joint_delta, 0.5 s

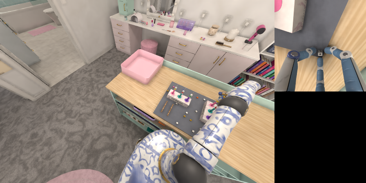R joints 10 73 -30 36 29 75 -16, 676 -210 27, 0 -1 -100, 98 -21 0, 27, tips 0 -21 147, 19 11 146, -19 11 147. Torso joints 503. Base. Camera 0 190 715, 47 31 -83, 55 -83 0

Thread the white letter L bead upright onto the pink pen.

R500500500500500500500483t500510500i492496500m508496500 B500500500
